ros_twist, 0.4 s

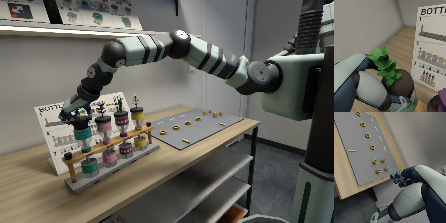R 389 -235 1133, 1 0 -100, 64 76 1, 81, tips 13 -10 103, 18 89 104, 3 90 105, -11 90 102. L 168 830 1043, 45 1 -89, 4 -100 0, 53, tips 13 -8 105, 20 -73 105, 5 -73 105, -8 -36 47. Base. Camera -463 679 1218, 93 -24 -28, -27 -96 -5

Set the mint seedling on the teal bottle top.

right_twist: {linear: {x: 0.000, y: 0.000, z: 0.000}, angular: {x: 0.00, y: 0.00, z: 0.00}}
right_gripper: {position: 0.081}
right_thumb: {thumb_x: 0.000, thumb_y: 0.000, thumb_z: 0.000}
right_index: {index_x: 0.000, index_y: 0.000, index_z: 0.000}
right_middle: {middle_x: 0.000, middle_y: 0.000, middle_z: 0.000}
right_ring: {ring_x: 0.000, ring_y: 0.000, ring_z: 0.000}
left_twist: {linear: {x: -0.002, y: -0.001, z: -0.025}, angular: {x: 0.00, y: 0.00, z: 0.00}}
left_gripper: {position: 0.038}
left_thumb: {thumb_x: 0.000, thumb_y: 0.000, thumb_z: 0.000}
left_index: {index_x: 0.000, index_y: 0.000, index_z: 0.000}
left_middle: {middle_x: 0.000, middle_y: 0.000, middle_z: 0.000}
left_ring: {ring_x: 0.000, ring_y: 0.000, ring_z: 0.000}
cmd_vel: {linear: {x: 0.000, y: 0.000}, angular: {z: 0.000}}
